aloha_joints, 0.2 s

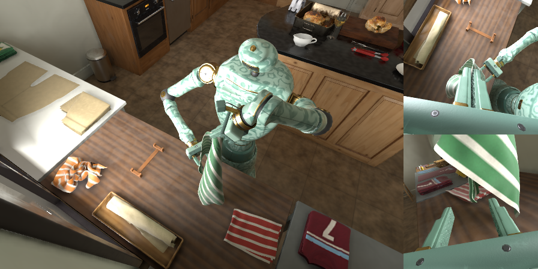R joints 36 50 -63 117 -25 4 -112, 442 -43 934, 45 89 -7, 89 -45 2, 54. L joints 135 16 -87 55 -83 107 -62, 532 22 1358, 12 -57 -81, -98 -20 -1, 2. Torso joints 309. Base. Camera 907 181 1920, -51 -28 -81, -51 86 2
[2.357, 0.273, -1.518, 0.952, -1.441, 1.874, -1.077, 0.02, 0.626, 0.868, -1.105, 2.040, -0.432, 0.070, -1.962, 0.49, 0.309, 0.000, 0.000, 0.000]

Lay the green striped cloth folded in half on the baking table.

[2.356, 0.274, -1.518, 0.952, -1.440, 1.874, -1.079, 0.00, 0.647, 0.843, -1.121, 2.022, -0.429, 0.048, -1.952, 0.47, 0.309, 0.000, 0.000, 0.000]
